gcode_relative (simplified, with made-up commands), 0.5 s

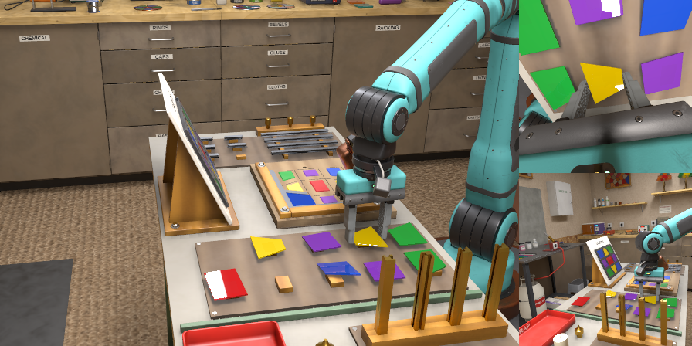R 580 185 10, 0 0 -100, 97 -23 0, 52. Camera 1216 969 571, -43 -80 -41, -89 46 1

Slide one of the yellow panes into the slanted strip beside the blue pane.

G91 G1 X-0.3 Y-57.4 Z36.1 A-0.1 B0.2 C-0.7 S47.3
